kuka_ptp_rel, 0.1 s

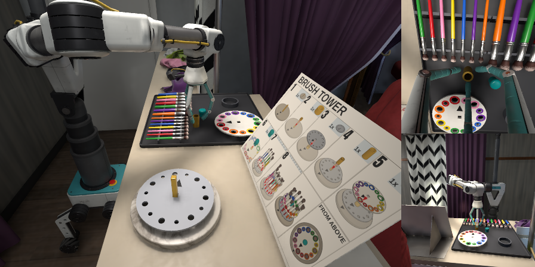R joints 115 50 -116 94 -78 79 161, 554 -231 44, -1 0 -100, 51 86 0, 43, tips 0 -28 199, 24 14 199, -24 14 199. Torso joints 283. Base. Camera 489 -973 466, 9 83 -56, 99 -11 0

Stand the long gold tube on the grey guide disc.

GRIP(42.1)
SET_thumb({thumb_x 0.0, thumb_y 1.1, thumb_z 0.0})
SET_index({index_x -1.2, index_y -0.5, index_z 0.0})
SET_middle({middle_x 1.2, middle_y -0.5, middle_z 0.0})
